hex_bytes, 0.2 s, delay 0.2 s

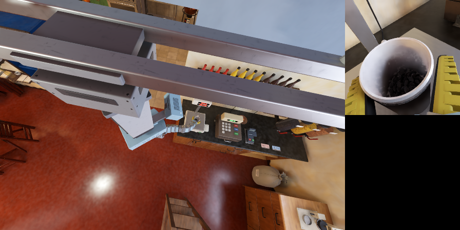R 515 1595 636, 56 47 68, 77 0 -64, 92. Base. Camera 2621, 8 91 40, 100 -9 0

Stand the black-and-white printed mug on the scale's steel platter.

7527FD5D7800800800000800800800
